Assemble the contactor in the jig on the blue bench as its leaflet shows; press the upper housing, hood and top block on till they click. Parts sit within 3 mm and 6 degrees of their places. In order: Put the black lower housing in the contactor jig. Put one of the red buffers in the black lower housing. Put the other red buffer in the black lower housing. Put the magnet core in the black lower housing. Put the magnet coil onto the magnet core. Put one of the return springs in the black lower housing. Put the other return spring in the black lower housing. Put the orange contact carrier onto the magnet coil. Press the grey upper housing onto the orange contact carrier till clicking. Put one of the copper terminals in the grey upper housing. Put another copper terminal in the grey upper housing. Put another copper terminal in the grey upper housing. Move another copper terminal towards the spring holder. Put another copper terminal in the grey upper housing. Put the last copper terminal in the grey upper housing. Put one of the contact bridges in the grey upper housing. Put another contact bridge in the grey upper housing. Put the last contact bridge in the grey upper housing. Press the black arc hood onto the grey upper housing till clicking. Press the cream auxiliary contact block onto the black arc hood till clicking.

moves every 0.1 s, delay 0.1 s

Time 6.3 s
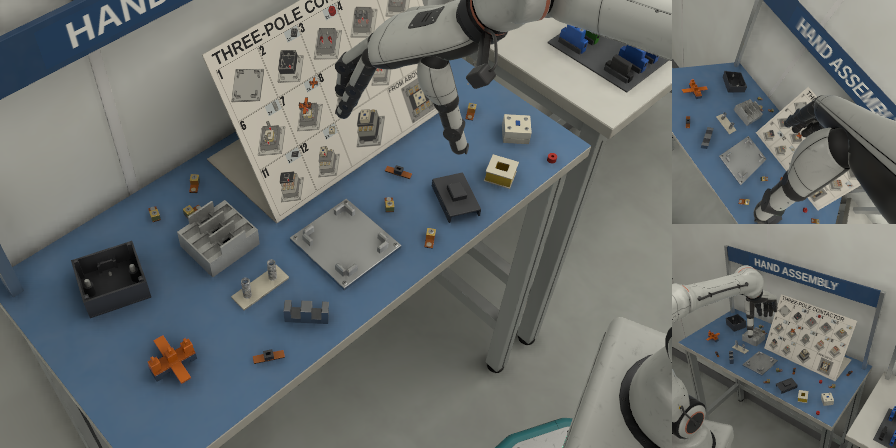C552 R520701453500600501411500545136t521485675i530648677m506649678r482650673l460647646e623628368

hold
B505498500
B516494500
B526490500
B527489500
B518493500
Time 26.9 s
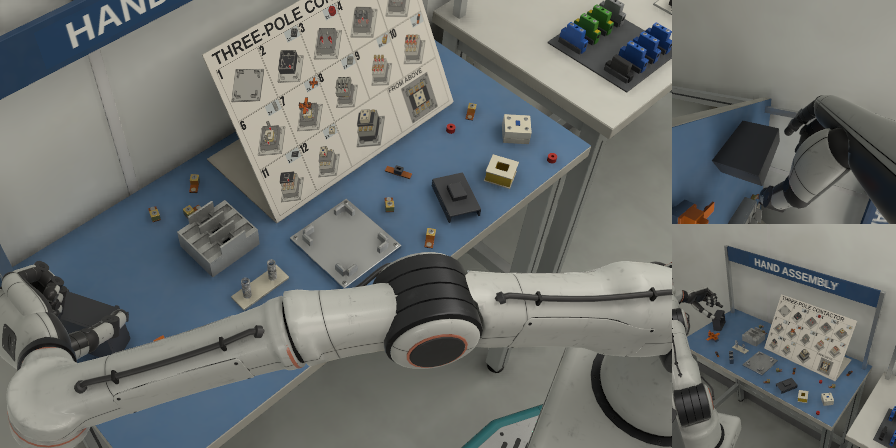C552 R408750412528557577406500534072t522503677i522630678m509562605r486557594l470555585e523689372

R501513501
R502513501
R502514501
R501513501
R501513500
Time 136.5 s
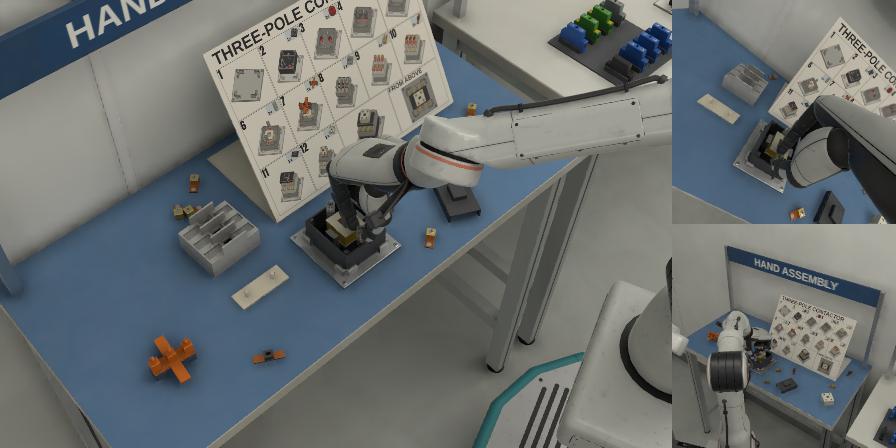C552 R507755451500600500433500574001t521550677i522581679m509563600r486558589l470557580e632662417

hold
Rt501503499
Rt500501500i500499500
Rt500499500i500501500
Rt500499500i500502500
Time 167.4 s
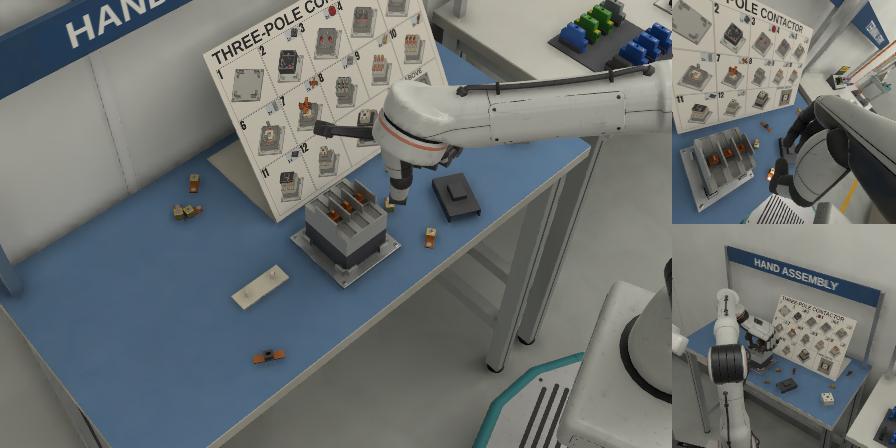C552 R524736458498600501528500596010t524544655i525588656m509562606r486557594l470556585e624662418

R510502500499532498500
R510503500500532499500
R510503501500533499500
R510504500499533499500
R510505501499532499500
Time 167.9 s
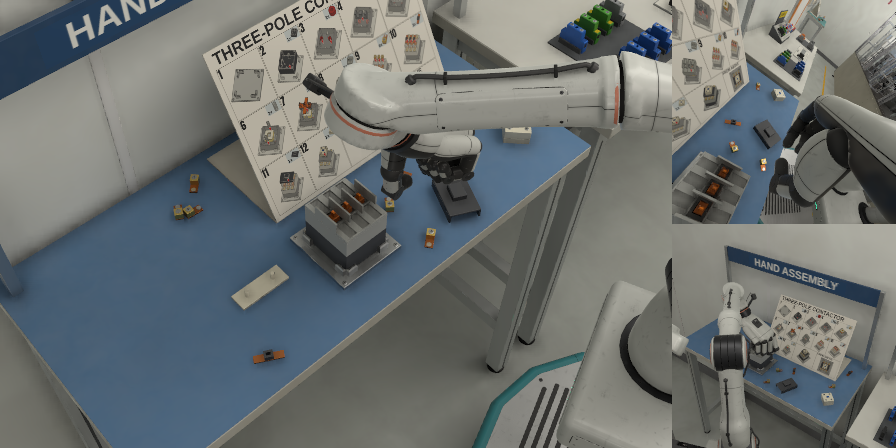C552 R529737458498600502579501562010t524544655i525588656m509562606r486557594l470556585e610664420

R510507500499532499500
R511508500499532499500
R511511501499532499500
R510514501498532499500
R509522501499529500500
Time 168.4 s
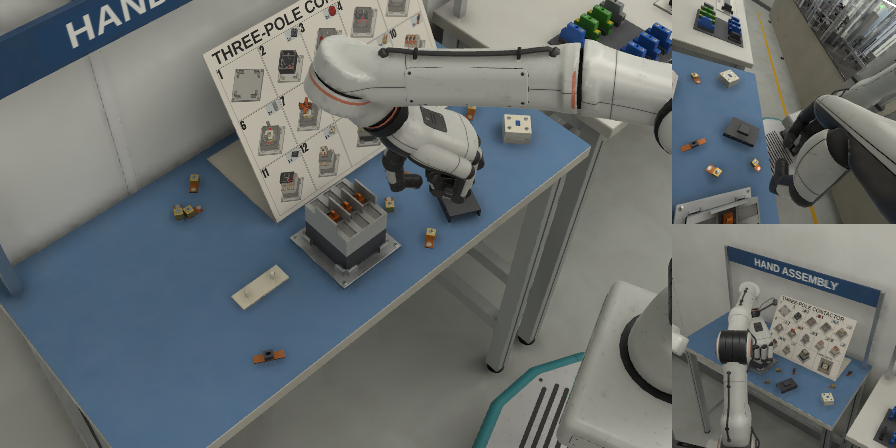C552 R534742459499600502600501506010t524544655i525588656m509562606r486557594l470556585e602667425

R508532500499523500500
R506539499499514500500
R503542500499506500500
R502536500
R501527500
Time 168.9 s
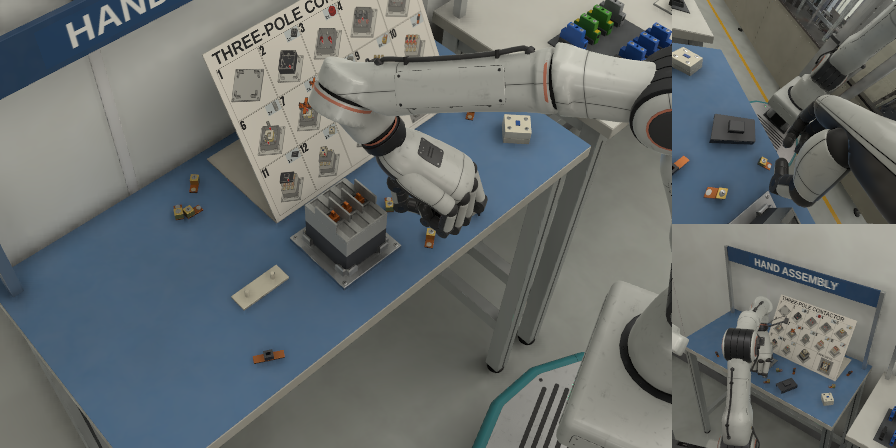C552 R536761459501600501597499476010t524544655i525588656m509562606r486557594l470556585e597669429

R501515500
R501506500
hold
hold
R502504505
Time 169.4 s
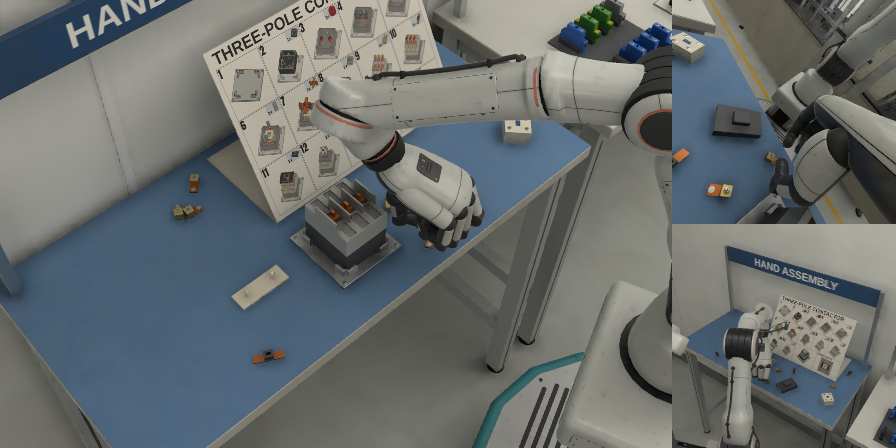C552 R536767459500600501597500476010t524544655i525588656m509562606r486557594l470556585e595670430

R503509509500500501500
R503513507
R502513503
R502512502
R501509501
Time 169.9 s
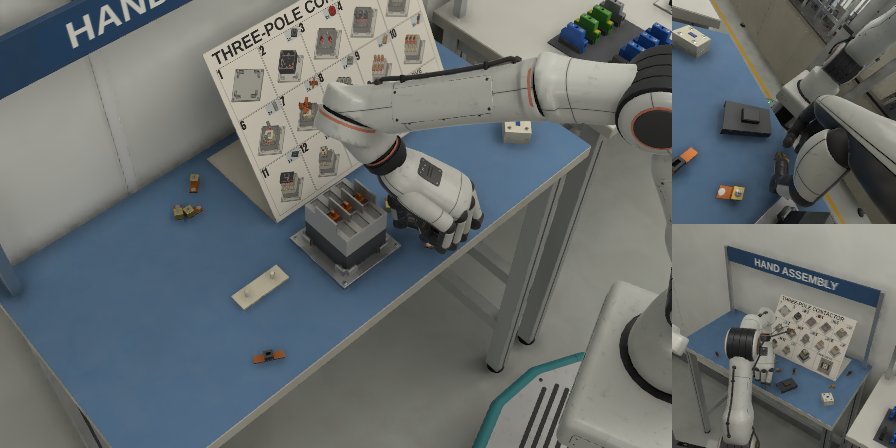C552 R537773462499600501597501476010t524544655i525588656m509562606r486557594l470556585e594671431

R501505500
hold
hold
hold
Rt500504500i500497500
Rt500506500i500495500
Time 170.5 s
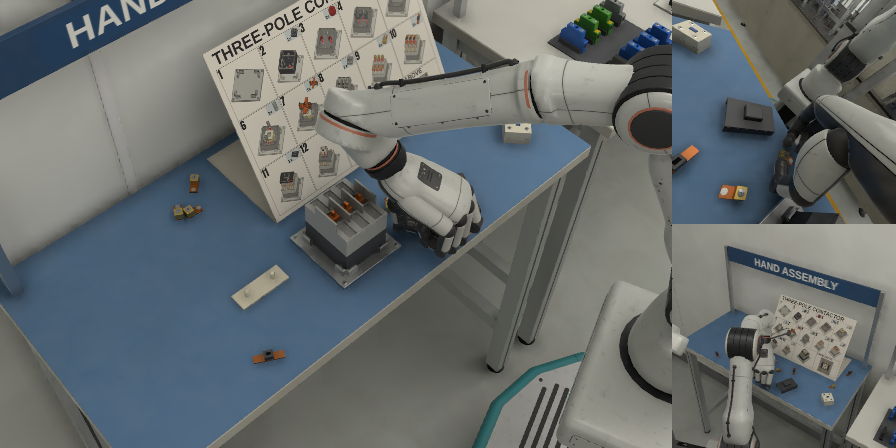C552 R537775462499600501597501476009t524545655i525588656m509562606r486557594l470556585e593671431

hold
Ri501495500
Rt500502500i501495500
Rt500502500i501495500
Rt500500499i500499499m500500499r500500499l500500499
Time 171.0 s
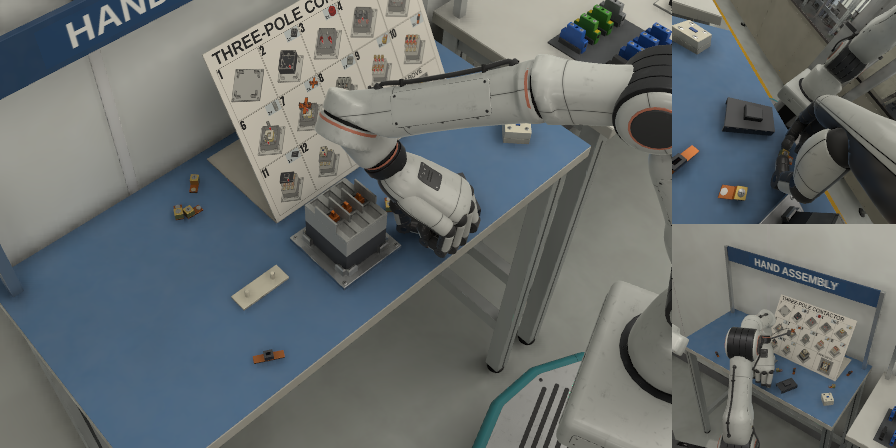C552 R537775462499600501597501476001t524550655i526582657m509562606r486557594l470556585e593671431

R501500500t501503497i501496497m500500496r500500496l501500497
Rt501507496i501493496m500499495l501501496
Ri501493496m500500495r500500496l501501496
Rt501508497i501492497m500500495r500500496l501501496
R501498500t501508497m500500495r500500496
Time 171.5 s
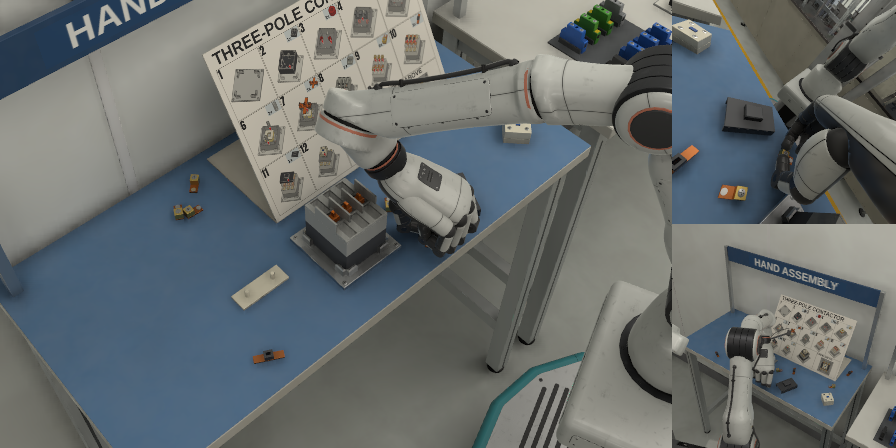C552 R537776462499600501597501476000t525551654i526581656m509562600r486557590l470556581e593671432

R501497500m500500496r500500496l501501497
R501493500m500500496r500501496l500501497
R501488500m500500496r500501496l500501497
R501486500
R501487500m500501496r499501496l500501497
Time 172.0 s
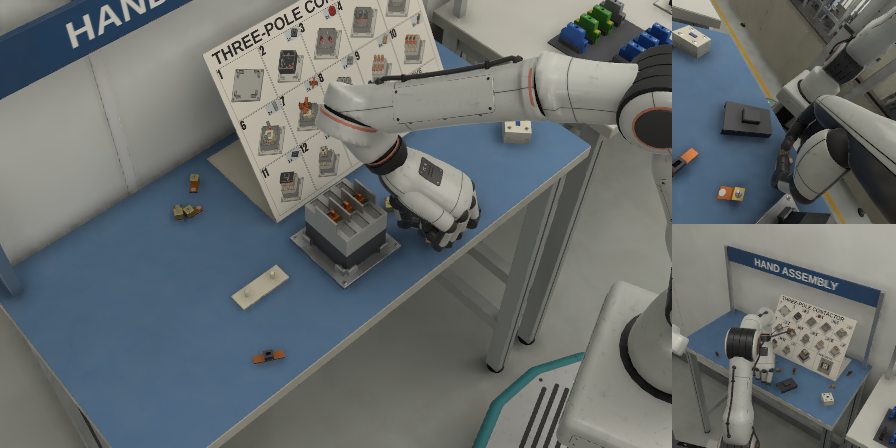C552 R537772462499600501597501477000t525551654i526581656m509562593r487558584l470558576e594671431

hold
R500497500
Rm500501498r500502499l500501499
hold
R501498500
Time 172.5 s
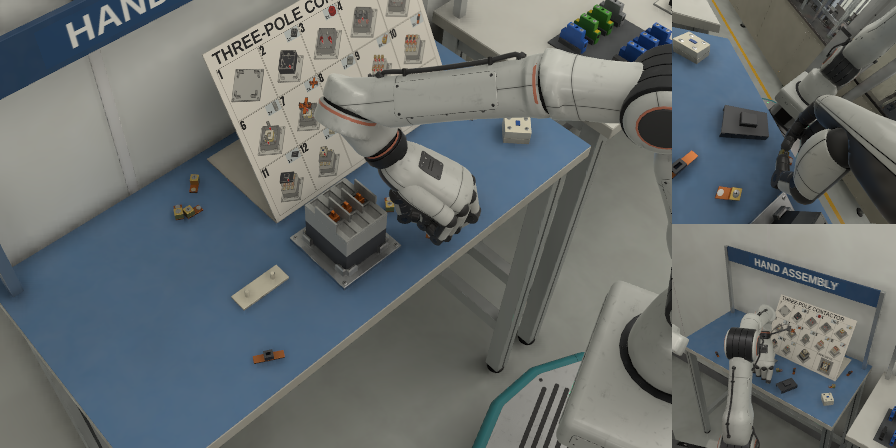C552 R537769462499600501597501476000t525551654i526581656m509563589r486559580l469559573e595670431

R501491500r499502499
R501481500
R501467500
R498455501501497500500
R488452503503490500500
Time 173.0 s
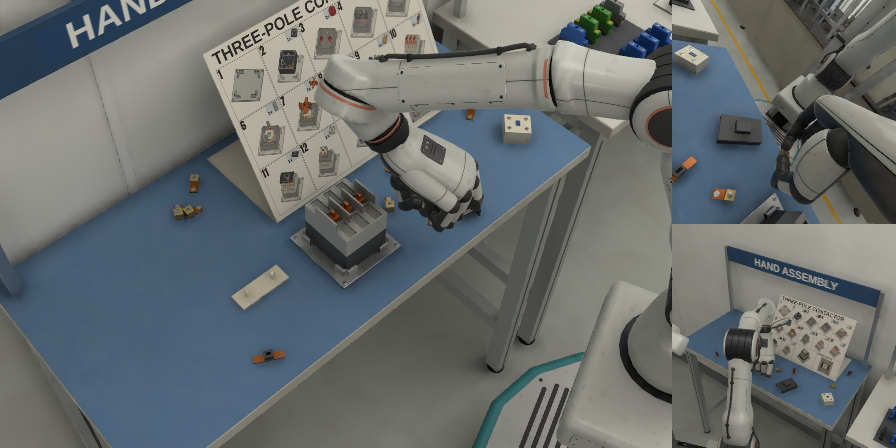C552 R536756462498600501598502478000t525551654i526581656m509564589r485561579l469560572e599669429

R476456504505482501500
R467469506506476502500
R464483507507472502500
R462493508507471503500
R461497509507470505500
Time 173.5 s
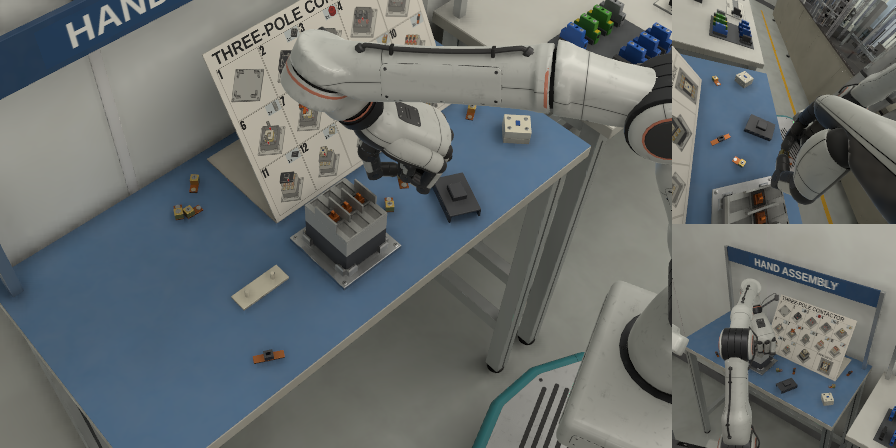C552 R519741466493599509597505523000t525551654i526581656m509564589r485561579l469560572e593670426

R462499510506470507500
R464501509505471508500
R474510506504479507500
R484518504503486505500
R492519502
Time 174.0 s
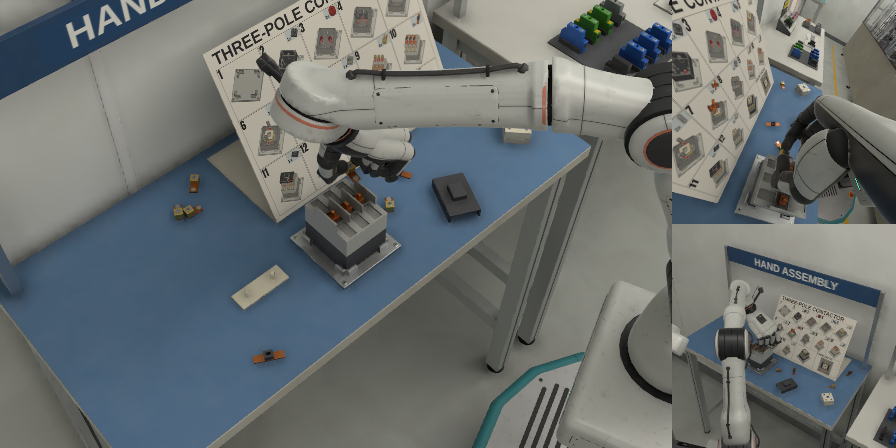C552 R502746470480597510578510562000t525551654i526581656m509564588r485561579l469560572e594670423

R498516501
R501509500500499502500
hold
hold
hold
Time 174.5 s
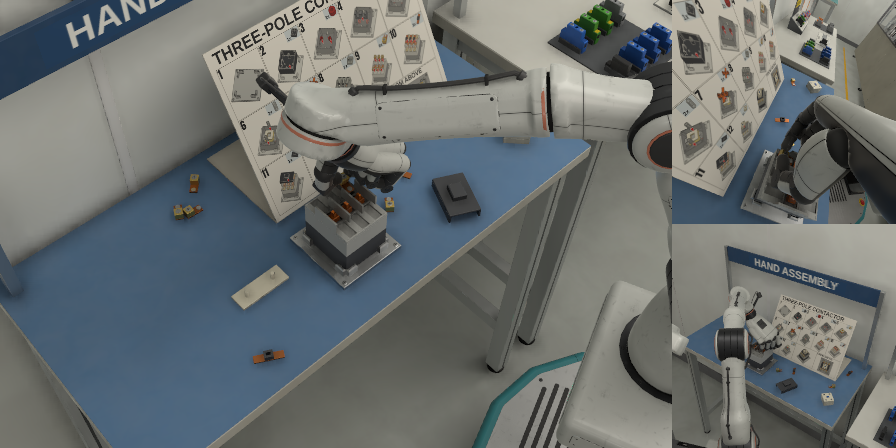C552 R501750470478597510576511564000t525551654i526581657m509564588r485561579l469560572e594670423

R500502500
R499503500
R499504500
R501503501
hold
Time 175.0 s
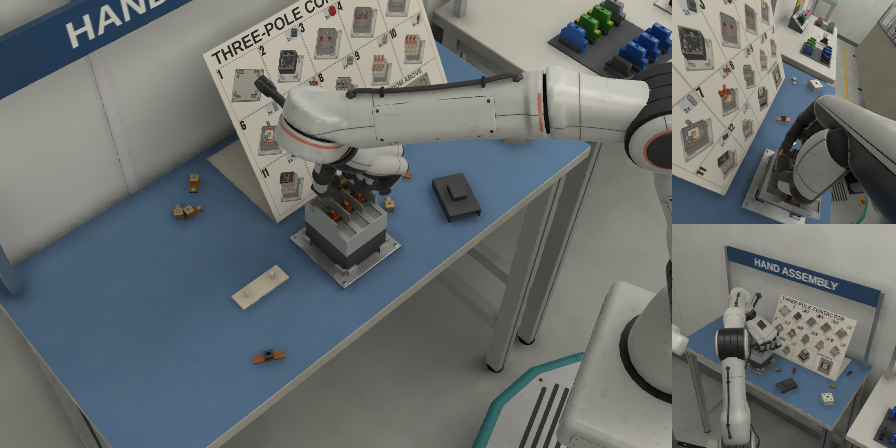C552 R500752470478597510576511564000t525551654i526581656m509564588r485561579l469560572e593670423

R503500502
R503500502
R503500502
R503500500501500498500
R502501499502500497500
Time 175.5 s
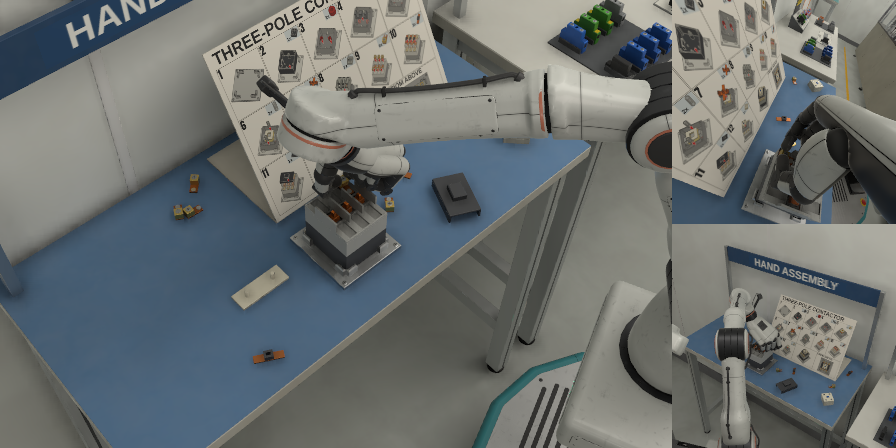C552 R501752470478597510576511564000t525550654i526580656m509564588r485561579l469560572e594670423

R501501498502500497500
R502500498501500497500
R501500499498500496500
R501501500495500495500
R501502501493499494500
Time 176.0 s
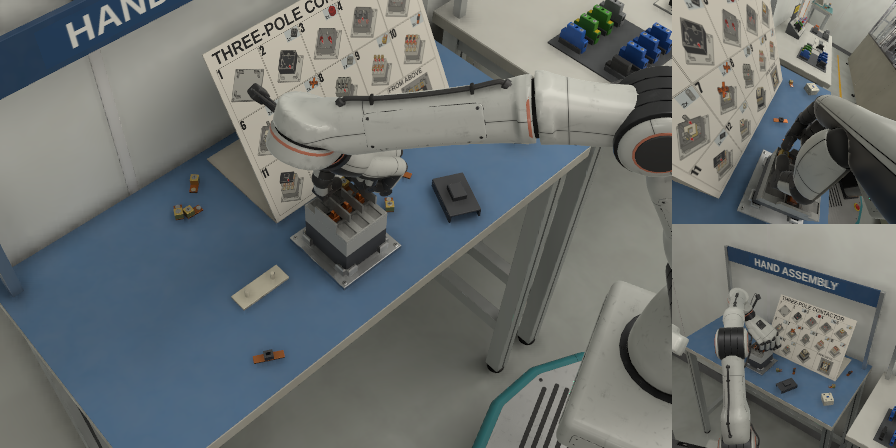C552 R501753470485598510577505564000t525550654i526580656m509564588r485561579l469560572e590672423

R500502501493499494500
R501502501495500496500
hold
hold
Rt500506498i501494497
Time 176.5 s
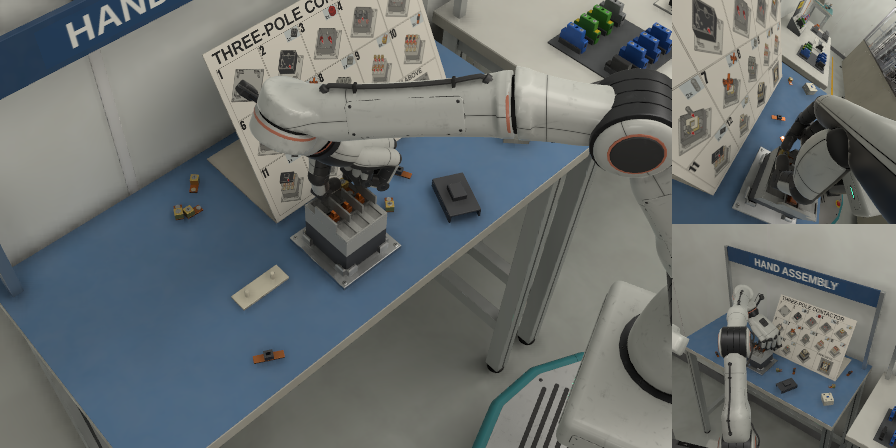C552 R501754470492600502577505564000t525550654i526580656m509564588r485561579l469560572e585675426

Rt500502499i500498499
Rt500499500i500501500
Rt500499500
Rt500498500i500502500
Ri500502500
R501499500
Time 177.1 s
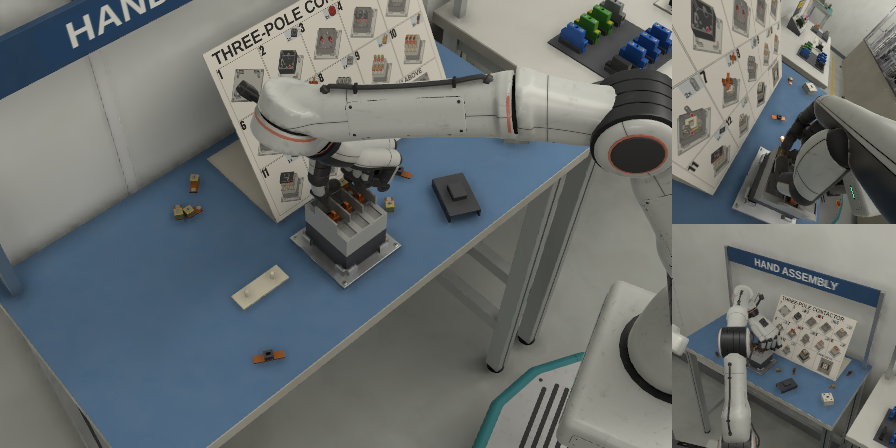C552 R501754470492600502577505564003t525548654i526581656m509564588r485561579l469560572e585675426

hold
hold
R501494500
R502489500t500501500r501500500l499500500
R503483498500500498500i500502500m500499506r501497504l500497503
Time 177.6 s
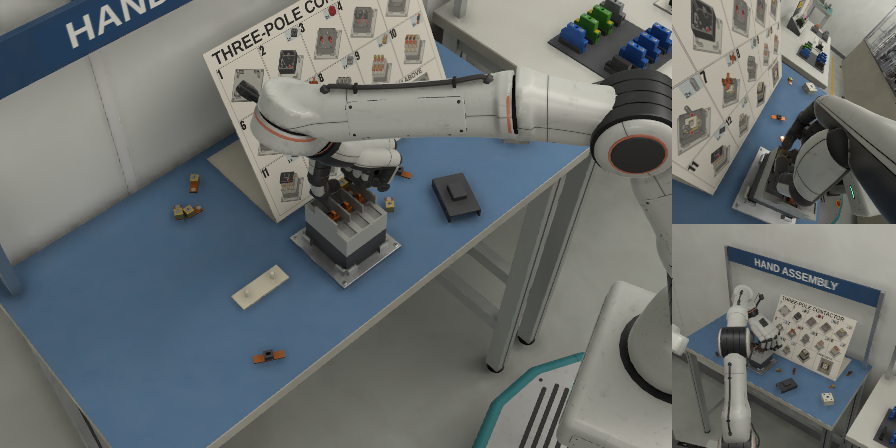C552 R501753469492600502577505564005t525547654i526583656m509564588r485561579l469560572e586675426

R504481496499500496500i499502500m500499508r501496505l500498504
R504484495499500495500t499501500m499501510r500497509l501497508
R504490496499500495500m499500509r499499506l501499504
Rm500499507l502497505
R501499499m500498506r500500503l502499504
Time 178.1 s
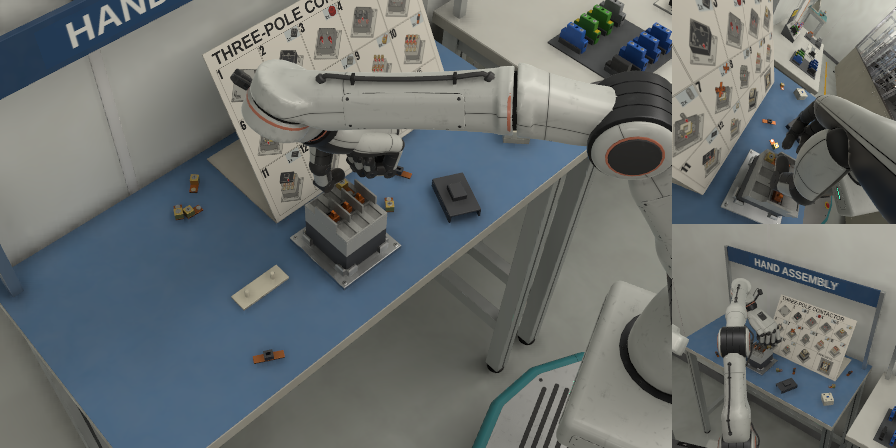C552 R503745467498600501577501564004t524549654i525585657m509563599r486557588l469556579e584675425

Rm500500503r500500503
Rm500500502r500500503
R501498500r500500503l500500502
R501494501
R501491500
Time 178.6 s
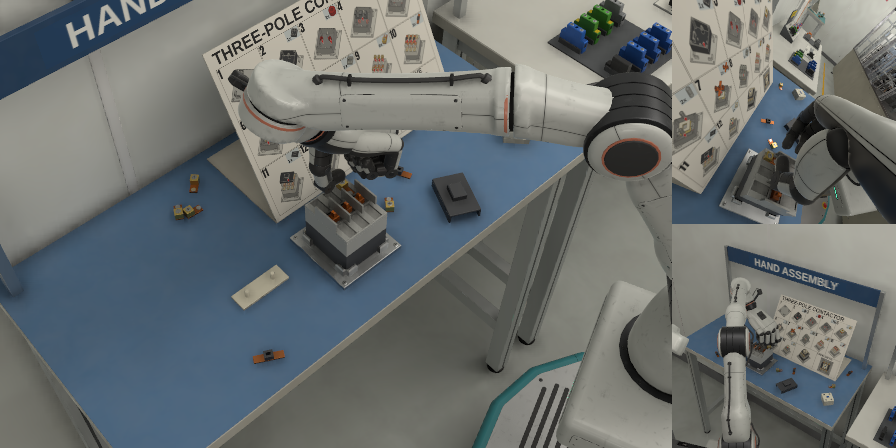C552 R503745467499600500577500564003t524549654i525585657m509561604r486557592l470555584e584676425

R502493500m500501501
hold
hold
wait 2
Rt500495506i498506508
Rt500478518i496526519
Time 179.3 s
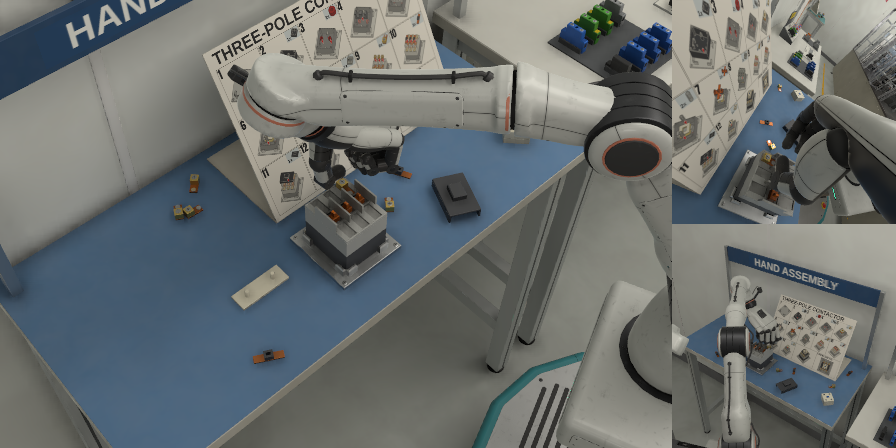C552 R503743467499600500577500564004t524549654i525585657m509562605r486557594l470555585e584676425

Rt500454523i494548521
Rt498447515i496549511
Rt498459503i501531501
Rt498479497i503516497
hold
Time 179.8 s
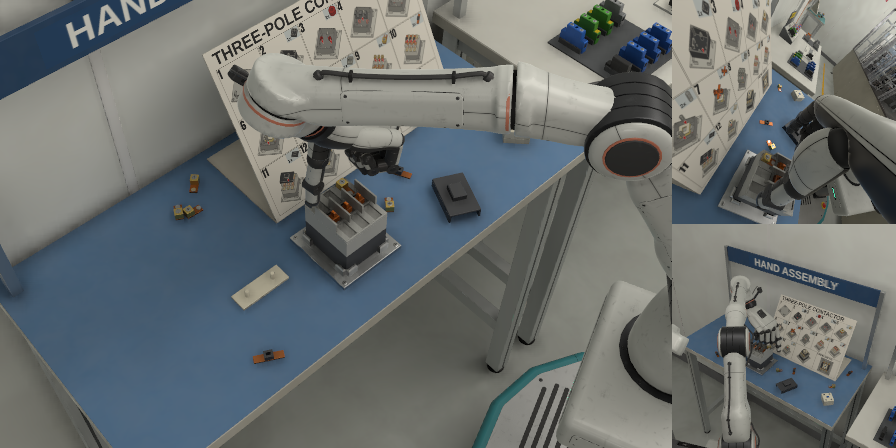C552 R503743467499600500577500564088t523493678i519641678m509562606r486557594l470555585e584676425

Rt499497499
hold
hold
R502496501500495500500t500510501i500494501
R504494502501489500500t500515501i500488501
R506494504501481501500t500516501i500488501
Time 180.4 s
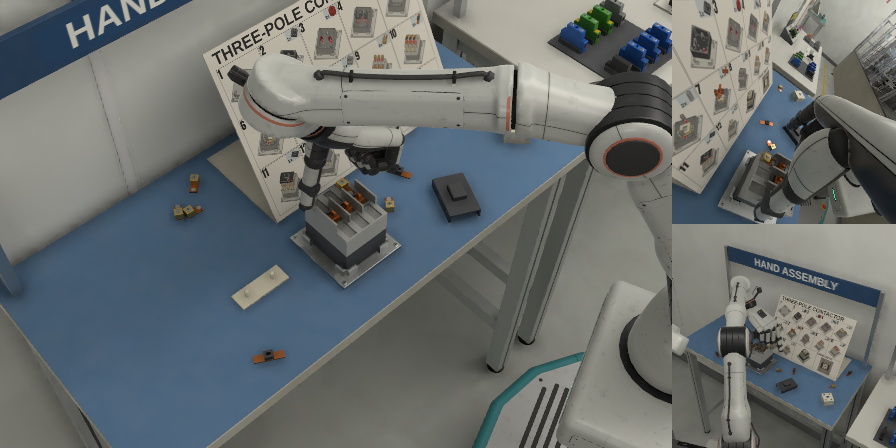C552 R504742467499600500573500568090t522490676i522641678m509562606r486557594l470555585e586674425

R508496505501474502500t500513500i500492499
R509496506501471503500t499513500i499492499
R510496506502470503500t499514500i499490500
R510497506501469503500t500513500i500489500
R510497506501470503500t500511500i500489500
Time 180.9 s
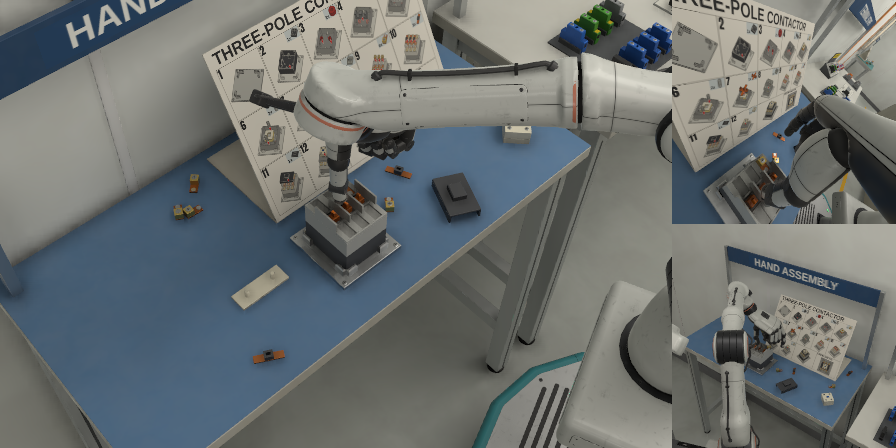C552 R507741470497600501536500593062t521511677i521627678m509562606r486557594l470555585e603666422

R509497506501470503500t500510500i500489500
R509498506501470503500t500509500i500489500
R510498507500470504500t500509500i500488500
R510498507499470504500t500509500i500488500
R510498507499470503500t500509500i500487500
